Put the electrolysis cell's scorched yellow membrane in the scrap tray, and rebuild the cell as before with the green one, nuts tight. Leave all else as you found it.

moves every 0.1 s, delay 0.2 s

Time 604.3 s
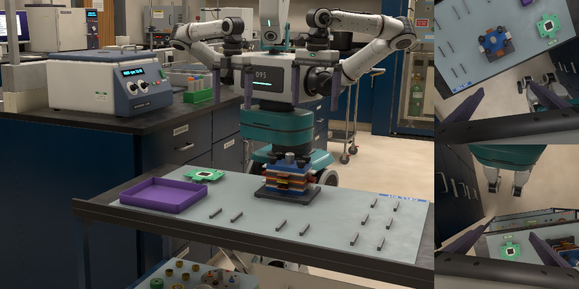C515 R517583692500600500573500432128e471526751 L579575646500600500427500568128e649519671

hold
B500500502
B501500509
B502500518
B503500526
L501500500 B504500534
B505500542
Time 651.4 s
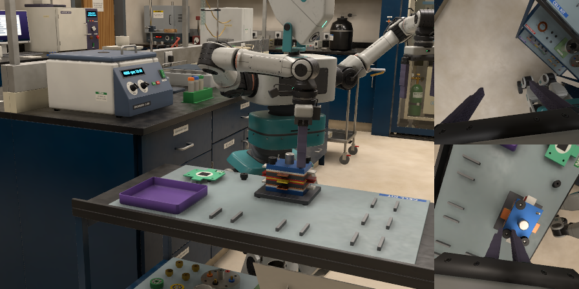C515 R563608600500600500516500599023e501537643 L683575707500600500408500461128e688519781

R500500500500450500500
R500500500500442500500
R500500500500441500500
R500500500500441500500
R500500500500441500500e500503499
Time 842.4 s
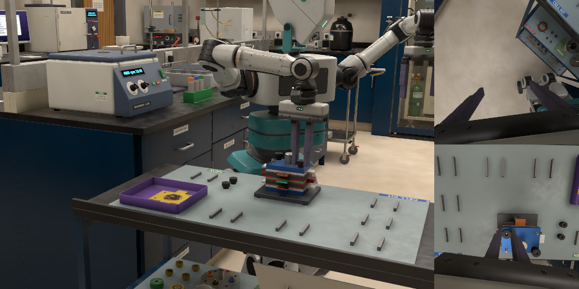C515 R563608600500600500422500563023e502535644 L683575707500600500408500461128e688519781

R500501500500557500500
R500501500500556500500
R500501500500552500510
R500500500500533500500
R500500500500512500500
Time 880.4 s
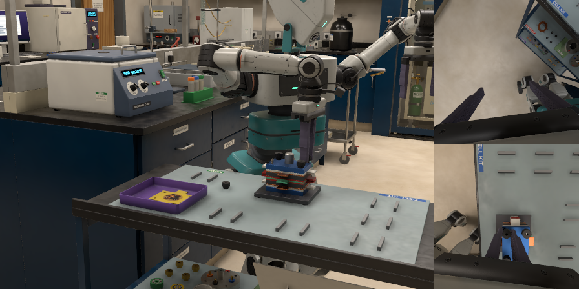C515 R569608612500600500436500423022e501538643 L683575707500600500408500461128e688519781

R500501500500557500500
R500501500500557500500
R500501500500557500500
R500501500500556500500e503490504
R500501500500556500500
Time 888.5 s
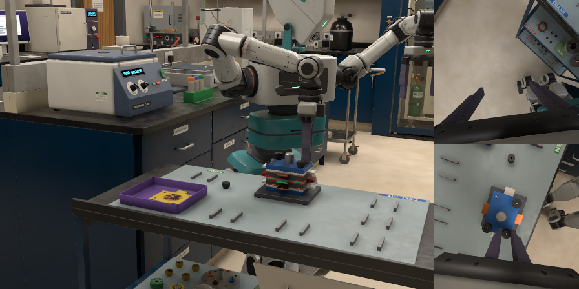C515 R569609612500600500528500596024e504525648 L683575707500600500408500461128e688519781

R500501500500499500510
hold
hold
hold
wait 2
R500498500
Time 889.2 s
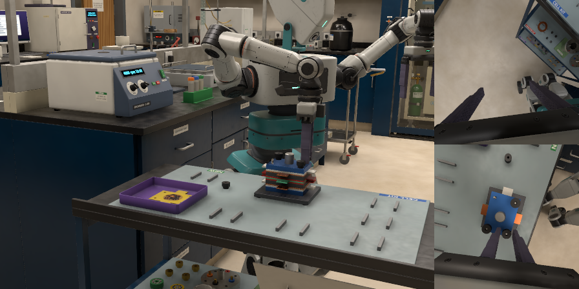C515 R569609612500600500532500595034e505525648 L683575707500600500408500461128e688519781

R500491500
R500483500500498500506
R497477500500488500500
R491476502500476500500
R477483505500464500500e477499507
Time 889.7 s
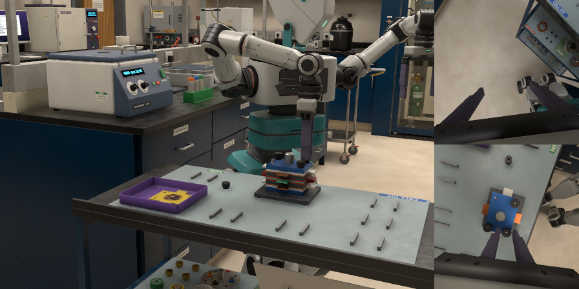C515 R569605612500600500531500595034e504524649 L683575707500600500408500461128e688519781

R464492507500455501500
R456498509500450501500
R454502510500448500500
R454504510500447500500
R454506509500447501500e459521515
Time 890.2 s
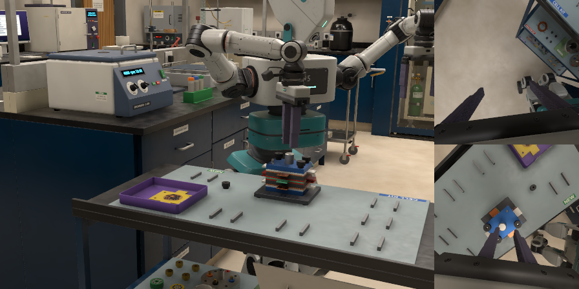C515 R554598615500600500462500592040e489526653 L683575707500600500408500461128e688519781

R454510509501447501500e462522517
R455513509501447501500
R457519509500447501500
R460523509500446501500
R466530508500446501500
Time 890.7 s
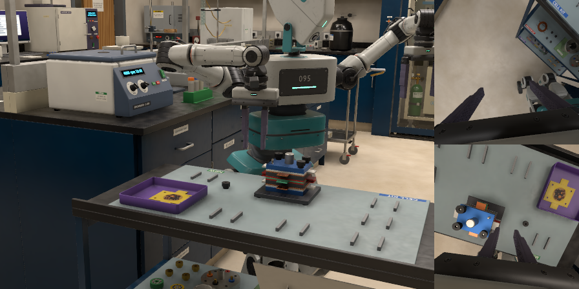C515 R529602621500600500402500518040e466539661 L683575707500600500408500461128e688519781

R473536505500448501500
R482537503501452501500
R490533502500459500500
R495523501500474500500
R498513501500487500500
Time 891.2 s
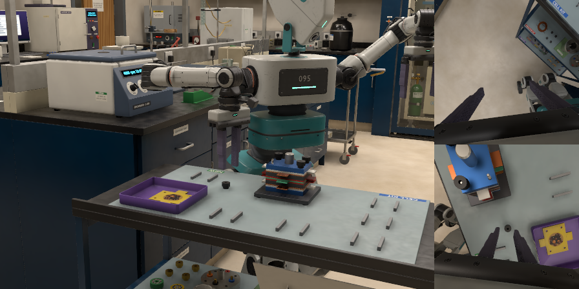C515 R513617624500600500424500435040e454556671 L683575707500600500408500461128e688519781

R501505500
hold
R500500500
hold
hold
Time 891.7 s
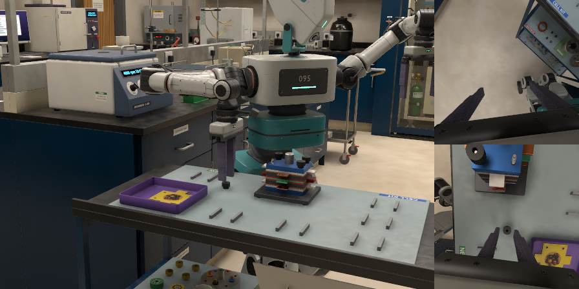C515 R511626625500600500451500413040e453558672 L683575707500600500408500461128e688519781

hold
R500508499
R500515499
R500515499
R500512500
R500507500
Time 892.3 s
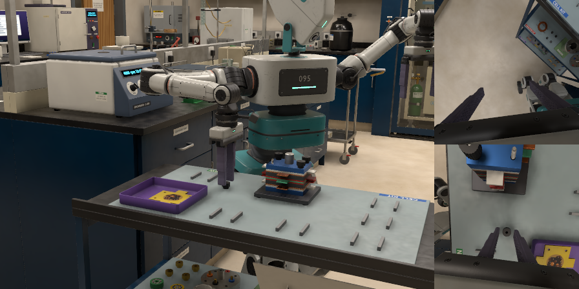C515 R511630625500600500451500413040e453558671 L683575707500600500408500461128e688519781

hold
hold
R500499500500500500474
hold
hold
hold
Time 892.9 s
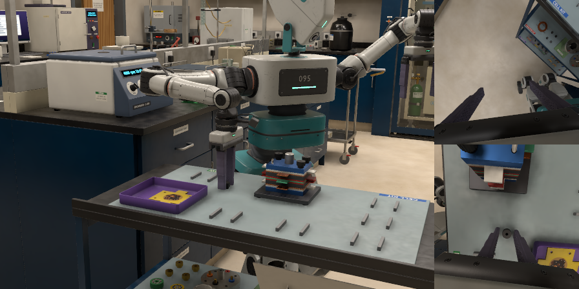C515 R511632625500600500451500413040e453559671 L683575707500600500408500461128e688519781

hold
hold
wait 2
R500491500500498500500
R500482500500493500500
R501474500500476500500
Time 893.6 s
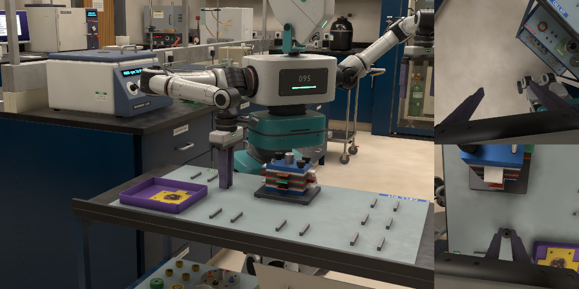C515 R511632625500600500451500413023e453559671 L683575707500600500408500461128e688519781

R503468499500457500500
R506466497500447501500
R510466495500445501500
R514468493501444501500
R518471492501444500500
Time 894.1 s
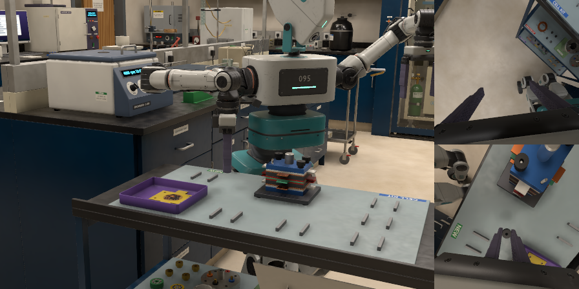C515 R513618624500600499506499400023e454556670 L683575707500600500408500461128e688519781

R523476490500444500500e519480483
R527480488500444500500e522479482
R530485487500444500500e525481481
R532490486500444500500
R532493485500444500500
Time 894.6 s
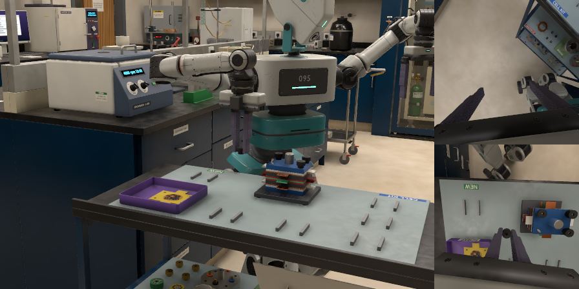C515 R523603619500600500590501456023e463547661 L683575707500600500408500461128e688519781

R532496485500444499500
R529502486499448499500e524496485
R524507489499455500500e519498489
R514509494499470500500e511501493
R505508498500485499500
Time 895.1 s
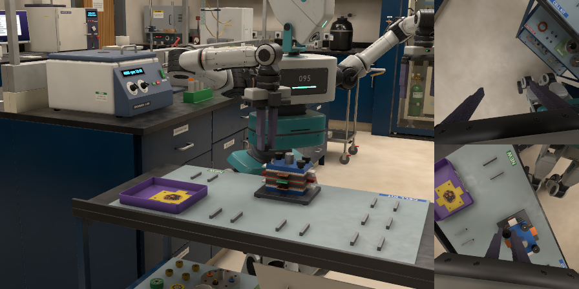C515 R541600611500600501584500555023e478542651 L683575707500600500408500461128e688519781

R500504499500495499500
R499502500
hold
hold
hold
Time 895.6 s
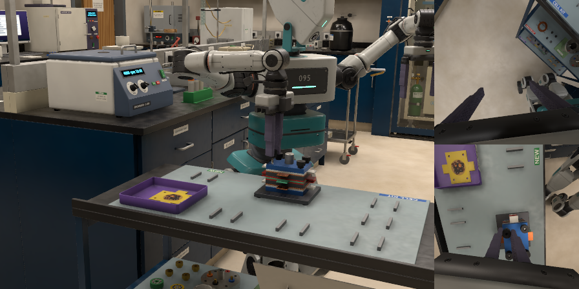C515 R544603609500600500564500577023e481542649 L683575707500600500408500461128e688519781

R500503500
R500506500
R499508500
R499507500
R500507500
R500506500
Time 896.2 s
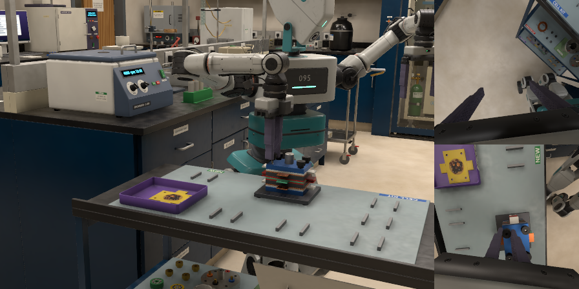C515 R544606609500600500564500577023e480543649 L683575707500600500408500461128e688519781

R500504500
hold
hold
R500501500500524500500
R500501500500548500500e501496501
R500501500500556500500
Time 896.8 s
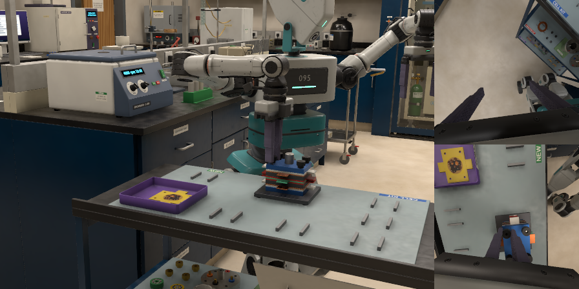C515 R544608609500600500564500577022e480544649 L683575707500600500408500461128e688519781

R500501500500556500500
R500501500500557500500e501495501
R500501500500557500500
R500501500500557500500
R500501500500557500500e501494502
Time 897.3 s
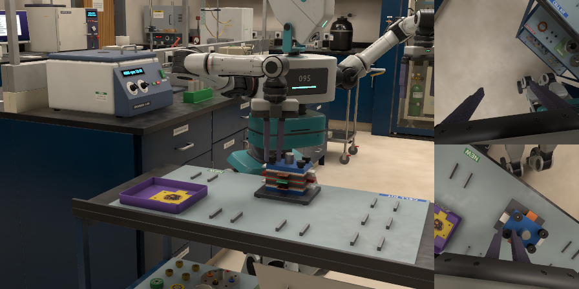C515 R544608609500600500599500488022e481542649 L683575707500600500408500461128e688519781

R500501500500557500500
R500501500500557500500
R500501500500557500500
R500501500499557500500e501493502
R500501500499557500500
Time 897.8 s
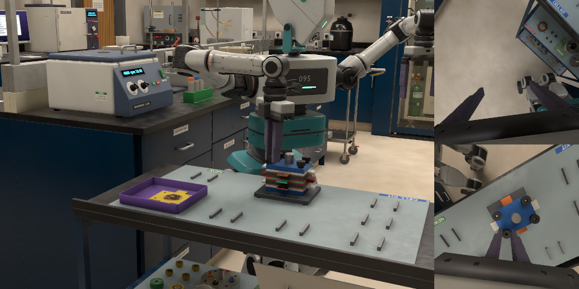C515 R544608609500600500537500407022e481540650 L683575707500600500408500461128e688519781

R500501500500557500500
R500501500500557500500e501494502
R500501500500556500500
R500502500500556500500
R500502500500557500500
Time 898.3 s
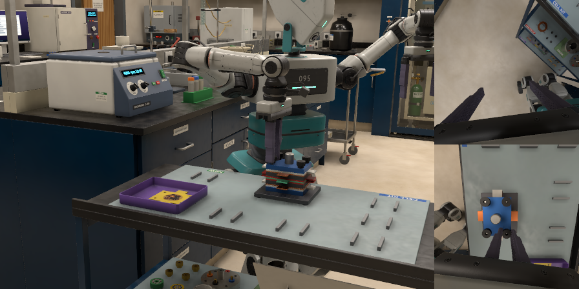C515 R544608609500600500435500424022e482537651 L683575707500600500408500461128e688519781

R500502500500557500500
R500502500500557500500
R500502500500557500500
R500502500500557500500e499503499
R500502500500557500500
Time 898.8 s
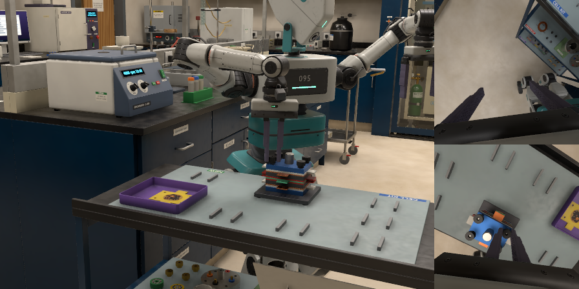C515 R544608609500600500402500520022e482535652 L683575707500600500408500461128e688519781

R500502500500557500500
R500502500500557500500
R500502500500557500500
R500502500500556500500
R500502500500553500511e504490503
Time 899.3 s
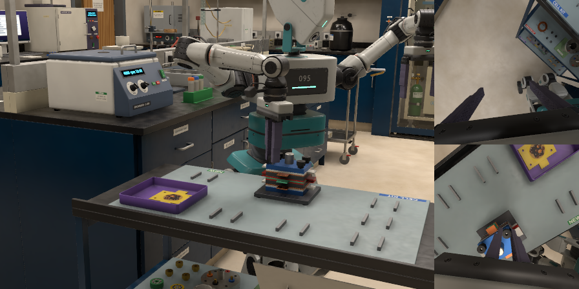C515 R544608609500600500471500596022e482534652 L683575707500600500408500461128e688519781

R500502500500533500500
R500501500500512500500
hold
hold
R500500500
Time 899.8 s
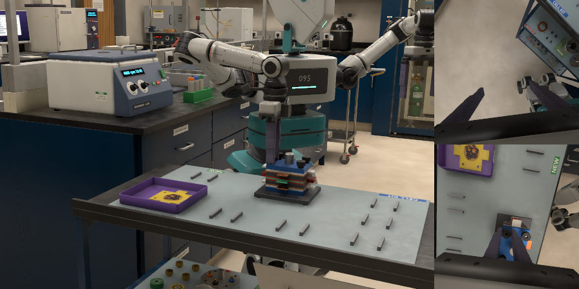C515 R544608609500600500542500591033e484531653 L683575707500600500408500461128e688519781

R500500500500495500500
R500500500500475500500
R500500500500455500500e495513496
R500500500500446500500
R500500499500444500500
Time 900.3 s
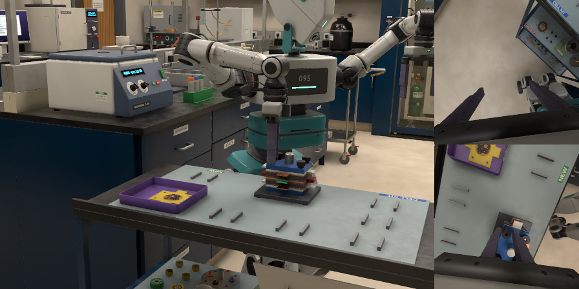C515 R544608609500600500518500598033e483531653 L683575707500600500408500461128e688519781

R500500499500443500500
R500500500500443500500
R500500500500443500500e499503499
R500500500500443500500
R500500500500443500500
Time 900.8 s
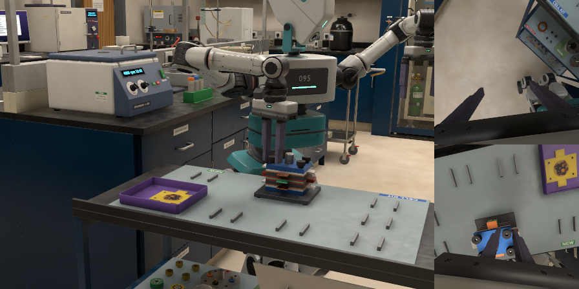C515 R544608609500600500423500563033e482538651 L683575707500600500408500461128e688519781

R500500500500443500500
R500500500500443500500e498504500
R500500501500443500500
R500500500500443500500
R500500500500444500500
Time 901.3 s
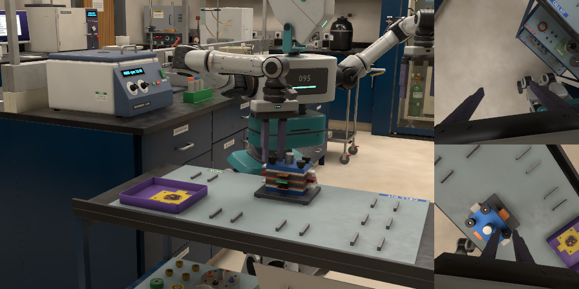C515 R544608609500600500408500462033e481540650 L683575707500600500408500461128e688519781

R500500500500444500500e499502500
R500500500500443500500
R500499500500443500500
R500500500500443500500
R500501500500443500500e500502499
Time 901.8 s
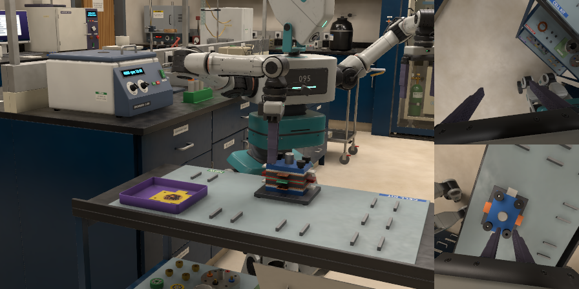C515 R544608609500600500490500401033e481542649 L683575707500600500408500461128e688519781

R500500500500443501500
R500500500500443501500
R500500500501443500500
R500500500501444500500e501502499
R500500500500444500500
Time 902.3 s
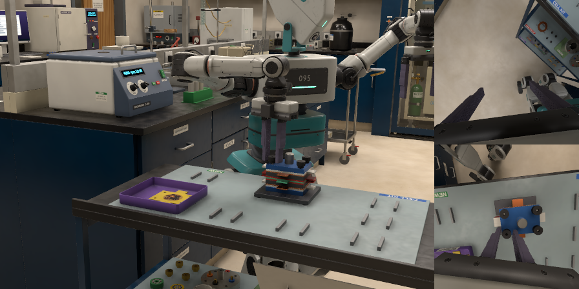C515 R544608609500600500583500444033e480545649 L683575707500600500408500461128e688519781

R500500500500443500500
R500500500500443500500
R500500500500443500500e500500500
R500500500500447500481
R500499500500467500500
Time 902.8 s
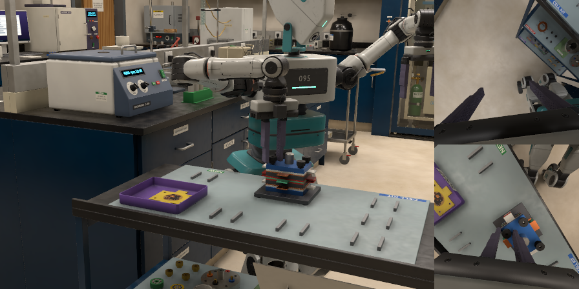C515 R544608609500600500589500546033e480547648 L683575707500600500408500461128e688519781

R500500500
hold
R500500500499500500500
hold
hold
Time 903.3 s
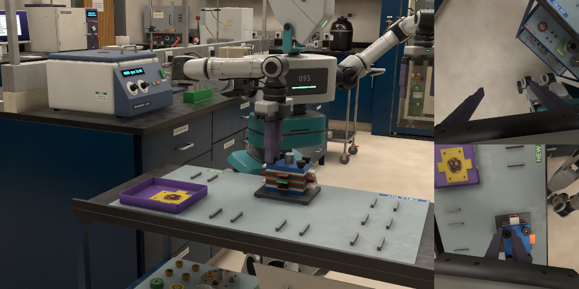C515 R544608609500600500564500577024e480547648 L683575707500600500408500461128e688519781

hold
R500500500500524501500
R500500500500548500500
R500500500500556500500
R500500500500556500500e501494501
R500500500500557500500
